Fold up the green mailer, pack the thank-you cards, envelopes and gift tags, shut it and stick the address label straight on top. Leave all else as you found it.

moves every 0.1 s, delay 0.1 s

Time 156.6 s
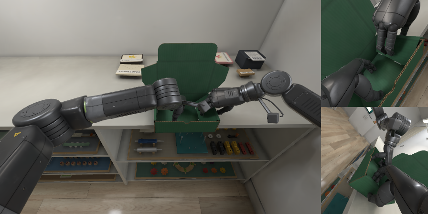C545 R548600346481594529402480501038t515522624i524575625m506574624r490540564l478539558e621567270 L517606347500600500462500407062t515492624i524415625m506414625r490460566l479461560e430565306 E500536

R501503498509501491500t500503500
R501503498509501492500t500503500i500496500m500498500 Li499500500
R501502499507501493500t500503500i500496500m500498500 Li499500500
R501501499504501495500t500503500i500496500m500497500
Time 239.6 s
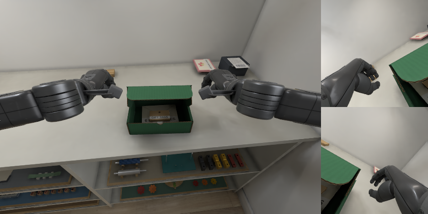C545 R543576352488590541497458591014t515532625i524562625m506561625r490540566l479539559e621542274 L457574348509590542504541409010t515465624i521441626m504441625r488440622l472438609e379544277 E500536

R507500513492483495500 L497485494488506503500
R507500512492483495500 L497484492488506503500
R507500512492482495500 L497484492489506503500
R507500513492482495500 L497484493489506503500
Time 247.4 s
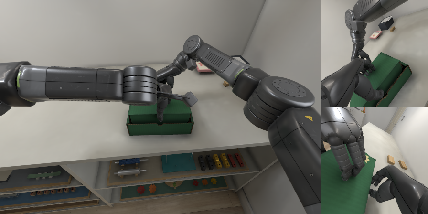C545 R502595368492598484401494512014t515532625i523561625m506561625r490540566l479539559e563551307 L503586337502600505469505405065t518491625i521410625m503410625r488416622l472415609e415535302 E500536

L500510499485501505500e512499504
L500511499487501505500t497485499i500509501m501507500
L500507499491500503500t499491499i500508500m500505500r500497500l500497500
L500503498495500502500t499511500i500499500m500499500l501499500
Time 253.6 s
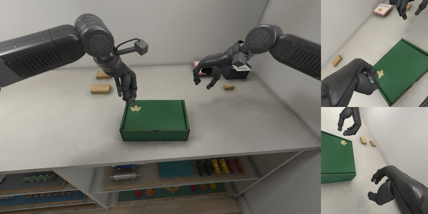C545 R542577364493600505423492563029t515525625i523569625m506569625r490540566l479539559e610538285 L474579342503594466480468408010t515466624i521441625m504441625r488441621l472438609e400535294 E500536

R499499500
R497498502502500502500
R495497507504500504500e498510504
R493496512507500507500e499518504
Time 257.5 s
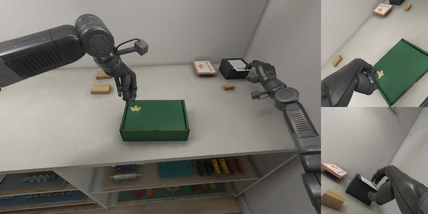C545 R608590404493555583495417555029t515525625i523569625m506569625r490540566l479539559e604594273 L474579342503594466480467408010t515466624i521441625m504441625r488441621l472438609e400535294 E500536

R497501519
R498500516501500500500
R498499512
R498499507
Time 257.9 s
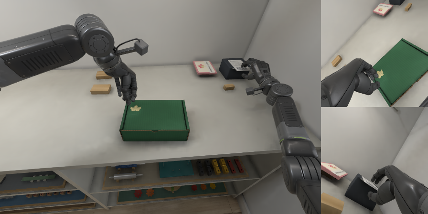C545 R607591411493555583496416554029t515525625i523569625m506569625r490540566l479539559e594592283 L474579342503594466480467408010t515466624i521441625m504441625r488441621l472438609e400535294 E500536

hold
hold
hold
hold
hold
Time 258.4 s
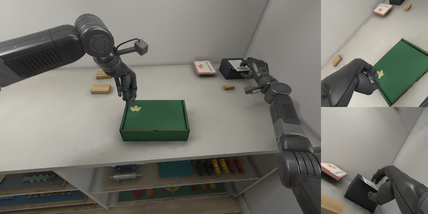C545 R607591413493555584496416554029t515525625i523569625m506569625r490540566l479539559e592591286 L474579342503594466480467408010t515466624i521441625m504441625r488441621l472438609e400535294 E500536

hold
R500498498
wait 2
R499498499
hold
Rt500507500i500495500m500496500
hold
Rt500506500i500495500m500496500
Rt500505500i500495500m500496500
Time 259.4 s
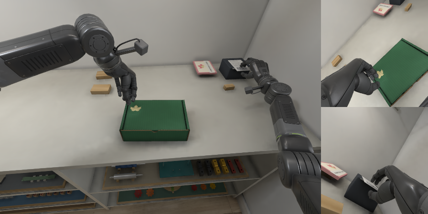C545 R607591413493555584496416554021t515529625i523565625m506566625r490540566l479539559e592591286 L474579342503594466480467408010t515466624i521441625m504441625r488441621l472438609e400535294 E500536

Rt500505500i500495500m500496500
Rt500505500i500495500m500496500
Rt500505500i500495500m500496500
Rt500505500i500495500m500496500
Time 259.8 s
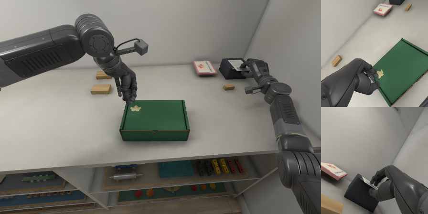C545 R607591413493555584496416554010t515535625i523560625m506562625r490540566l479539559e592591286 L474579342503594466480467408010t515466624i521441625m504441625r488441621l472438609e400535294 E500536

Rt500505500i500495500m500496500
Rt500505499i500499499m500496500
Rt500504499i500500499m500495500
Rt500502499i500498499m501500500
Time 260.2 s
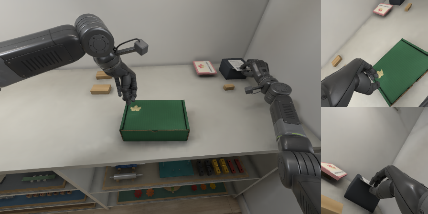C545 R607591413493554584496416554002t515540625i524557626m506557625r490540566l479539559e592591286 L474579342503594466480468408010t515466624i521441625m504441625r488441621l472438609e400535294 E500536

Rt500506498i499495499m500498499r500500499
Rt501511497i499493499m500496498r500500497l500500497
Rl501500497
Rt501509497i499494498m500496498r500500497
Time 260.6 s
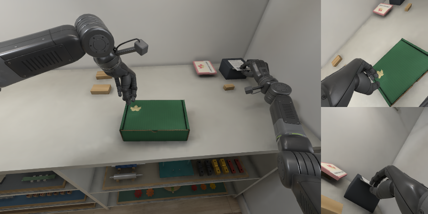C545 R607591413493554584496416554001t515541624i524556626m506557625r490540565l479539559e592591286 L474579342503594466480467408010t515466624i521441625m504441625r488441621l472438609e400535294 E500536

Rm499495497r500500497l501501498
Rr500500497l500500498
Rr500500497l500500498
Rm500496498r500500497l500500498
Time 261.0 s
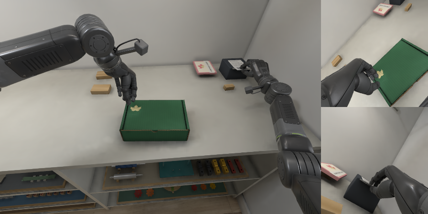C545 R607591413493554584496416554000t515542624i524556626m506556625r490540561l479540555e592591286 L474579342503594466480467408010t515466624i521441625m504441625r488441621l472438609e400535294 E500536

hold
Rt501507498r500501498l500501498
hold
R499499499
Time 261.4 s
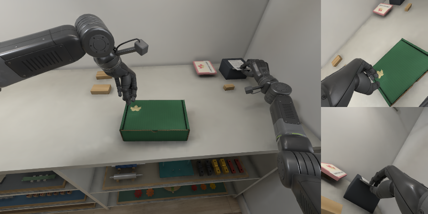C545 R607591413493554584496416554000t515542624i524556626m506556625r491540558l479540553e592591286 L474579342503594466480467408010t515466624i521441625m504441625r488441621l472438609e400535294 E500536

R499495497501500500500i498494498r499501498l500501499
R499490495502500500500
R500486493503500500500
R500482490503500500500r500502499
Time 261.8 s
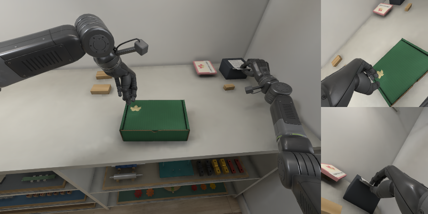C545 R607589412493553585496415553000t515543624i523555626m506555624r490542556l478541551e593592284 L474579342503594466480467408010t515466624i521441625m504441625r488441621l472438609e400534294 E500536

R501479487503500500500
R501477485
R502472483e529492482
R501470481e536486480
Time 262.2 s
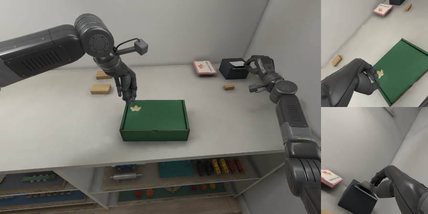C545 R608583409493550586496414550000t515543624i523554625m506555624r490543556l478542551e597593281 L474579342503594466480468408010t515466624i521441625m504441625r488441621l472438609e400535294 E500536

R501469480e537480479
R500472480e531481482
R499479486e518487489
hold
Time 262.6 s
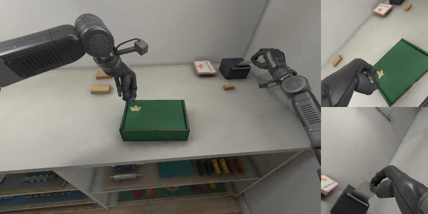C545 R609572402494550586496414550000t515543624i523554625m506555624r490543556l478542551e611586273 L474579342503594466480467408010t515466624i521441625m504441625r488441621l472438609e400535294 E500536

R497498498500499500500
hold
hold
hold
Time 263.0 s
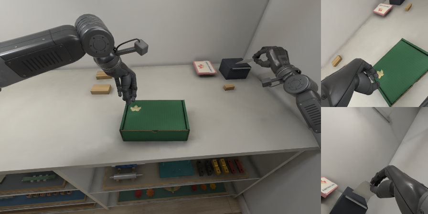C545 R608570400493550586495414550000t515543624i523554625m506555624r490543556l478542551e613585271 L474579342503594466480467408010t515466624i521441625m504441625r488441621l472438609e400535294 E500536

R487496497
R477494495499500500500
R469493494
R469492494
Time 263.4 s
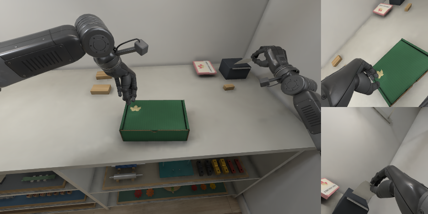C545 R604570400492550586495414550000t515543624i523554625m506555624r490543556l478542551e611587272 L474579342503594466480467408010t515466624i521441625m504441625r488441621l472438609e400535294 E500536

R459490492499500500500
R451489490498500500500
R445488489498501499500
R444488489498501499500
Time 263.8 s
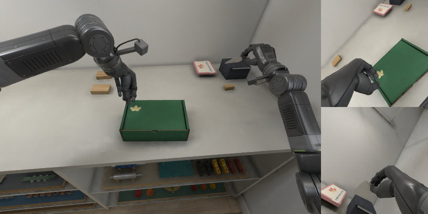C545 R587566397492552585496415552000t515543624i523554625m506555624r490543556l478542551e595600276 L474579342503594466480467408010t515466624i521441625m504441625r488441621l472438609e400535294 E500536

R445489485498501499500
R447491480
R450494474499501500500
R452496470
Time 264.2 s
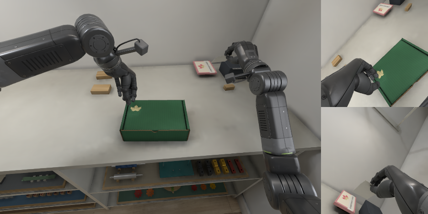C545 R567563391494554584496416554000t515543624i523554625m506555624r490543556l478542551e580608278 L474579342503594466480467408010t515466624i521441625m504441625r488441621l472438609e400535294 E500536

R453497468500501500500e470517493
R452498468500501500500e480513492
R452498468500502500500e488509494
R452497467e496504497
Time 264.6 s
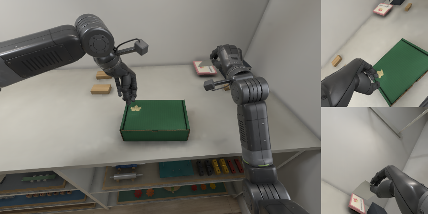C545 R551562381495555584497416554000t515543624i523554625m506555624r490543556l478542551e572612276 L474579342503594466480467408010t515466624i521441625m504441625r488441621l472438609e400535294 E500536

R452498467500501500500e500500500
R453498467500501500500e503496504
R453500466500502500500e497497504
R455501464500502501500e495496506
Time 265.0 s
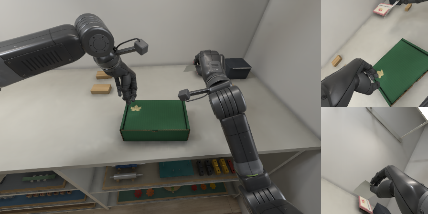C545 R532562369497554584498416554000t515543624i523554625m506555624r490543556l478542551e571613275 L474579342503594466480467408010t515466624i521441625m504441625r488441621l472438609e400535294 E500536

R456503462500501502500e496495507
R458504461500501503500e499491511
R459506461500501503500e494491512
R459505461501501503500e480498507
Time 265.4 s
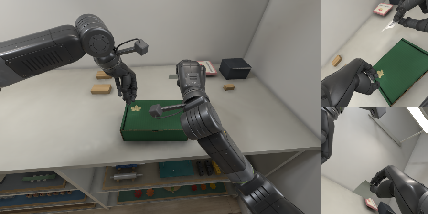C545 R515563355498554584501416554000t515543624i523554625m506555624r490543556l478542551e570612278 L474579342503594466480467408010t515466624i521441625m504441625r488441621l472438609e400535294 E500536

R459506461500501502500e466506500
R461507462500501502500e462510493
R473514470e476512488
R486522479500501501500e493513484
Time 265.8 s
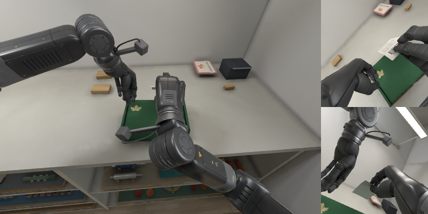C545 R499566340497553585505416553000t515543624i523554625m506555624r490543556l478542551e559612279 L474579342503594466480467408010t515466624i521441625m504441625r488441621l472438609e401535294 E500536

R496526487
R500523490
R501520491
R501518490
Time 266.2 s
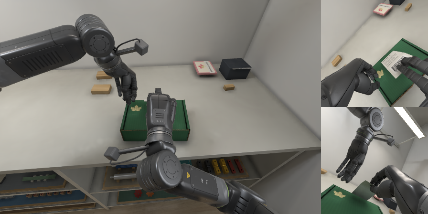C545 R495575334498553585506416553000t515543624i523554625m506555624r490543556l478542551e558617273 L474579343503594466480467408010t515466624i521441625m504441625r488441621l472438609e401535294 E500536

R501517490
R501516491
R501516493e509504492
R501515494
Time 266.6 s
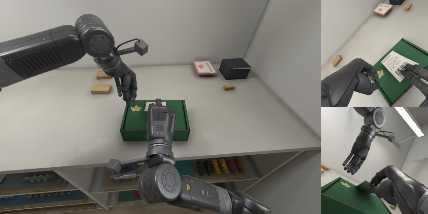C545 R496582331498553585506416553000t515543624i523554625m506555624r490543556l478542551e561620267 L474579343503594466480467408010t515466624i521441625m504441625r488441621l472438609e401535294 E500536

R501514494
R501513495
R500508496
hold
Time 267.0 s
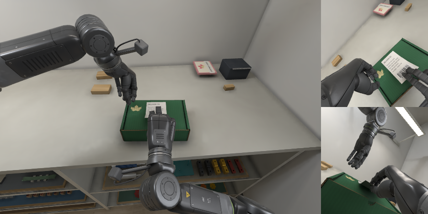C545 R496588329498553585506416553000t515543624i523554625m506555624r490543556l478542551e564622264 L474579343503594466480467408010t515466624i521441625m504441625r488441621l472438609e401535294 E500536

hold
hold
hold
hold
R502499500
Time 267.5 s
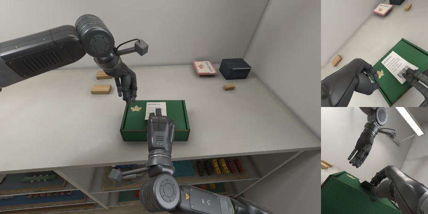C545 R495589328498553585506416553000t515543624i523554625m506555624r490543556l478542551e564622264 L474579343503594466480467408010t515466624i521441625m504441625r488441621l472438609e401535294 E500536

hold
hold
hold
Rt500506498i500496498 L521502503
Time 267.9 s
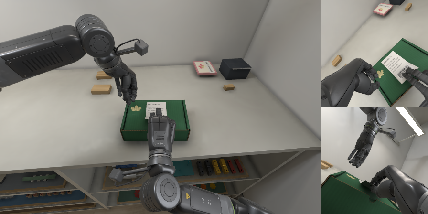C545 R496589329497553585506416553000t515543624i523554625m506555624r490543556l478542551e564622264 L474579343503594466480468408010t515466624i521441625m504441625r488441621l472438609e401535294 E500536

L542504507
L558507509
L557507510
L547511507e541502516
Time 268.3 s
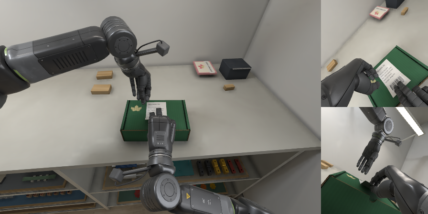C545 R496589329498553585506416553000t515543624i524554625m506555624r490543556l478542551e564622264 L489581345503594466480467408010t515466624i521441625m504441625r488441621l472438609e411535300 E500536

L536515504e532502511
L521516501e517505506
L510515500
L502512499
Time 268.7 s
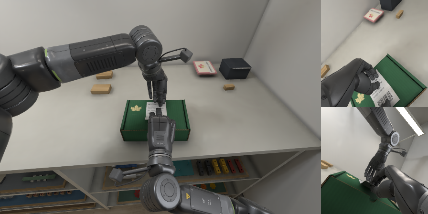C545 R496588328498553585506416553000t515543624i524554625m506555624r490543556l478542551e564622264 L501586347503594466480467408010t515466624i521441625m504441625r488441621l472438609e423536304 E500536

L500509499
L500506499
hold
Li500498501
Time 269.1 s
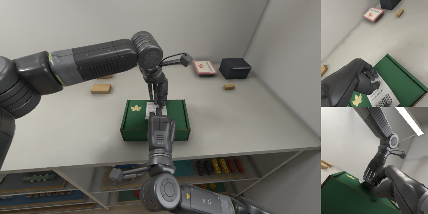C545 R496588328498553585506416553000t515543624i524554625m506555624r490543556l478542551e564622264 L502589347504594467480468407008t515466624i521443625m504443624r488441621l472438609e424538305 E500536

Lm500498502
Li500497501m500497502
Rt500503499i500498500m500499500 Li500496501
R500498499t500499500i500500501m500499500 Lm499496502
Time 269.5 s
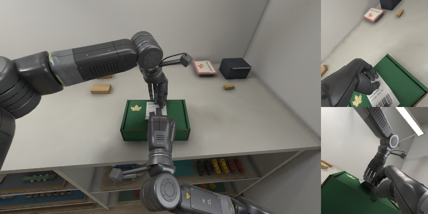C545 R496588328498553585506416553000t515543624i524554625m506555624r490543556l478542551e564622264 L502589348504594467480468407007t515465624i521443625m504443624r488441621l472438609e424538305 E500536

R500497499i500501500m500501500 Li500495501
R500496499t500498500i500502499m500502500 Li500495502m500495503
R500496500t500498500i500503499m500503500
Rt500497500i500504500m500503500 Li501495502m500494503
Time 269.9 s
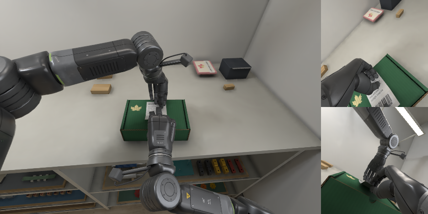C545 R496587329498553585506416553001t515541624i524556625m506557624r490543556l478542551e564622264 L502589348503594467480468407008t515465624i521443625m504443625r488441621l472438609e424538305 E500536

R500497500t500488500i500509500m500509500r500498504l500499502 Li501494502
R500497499t501485500m500509501l501498505 Lm500494503
R500496499t501485499i500506500m500505500r500498507l500499504
R500496497t501490499m500501501 Li501493502m499493503
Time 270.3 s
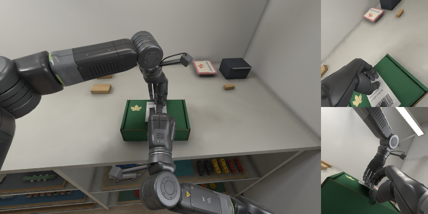C545 R496587329498553585506416553022t515528624i524565625m506566625r490541561l478540555e564622265 L502589347503594467480468407007t515465624i521443625m504443625r488441621l472438609e424538305 E500536

R500496495t501493499r500500503l500500502 Lm499492503
R500497493r500500502 Li501492501
R500498491r500500502l500500502 Lm500491503
R499498489t501498501r500500502l500500502 Li500491502
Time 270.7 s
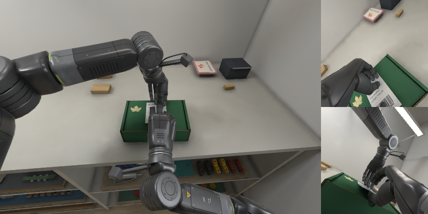C545 R496586328498553585506415553027t515524623i524566625m506566626r490541564l478540557e563622265 L502589347503594467480468407008t515465624i521442625m504443625r488441621l472438609e424538305 E500536

R500499490t500500501 Lm500491503
R500499491t500502502
R501499489t500504501e501500497 Lm500492503
R500499483t499505500l501499501e500501495
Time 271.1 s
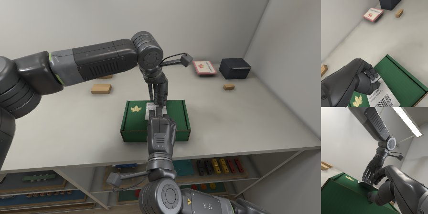C545 R496586325497553585506416553027t516523625i524566625m506566626r490541566l478540559e563623263 L502589347503594467480468407009t515465624i521441625m504441625r488441621l472438609e424538305 E500536

R500499479e499503492
R500499476e497506490
R501499481t500501500
R501499490 Li500494502
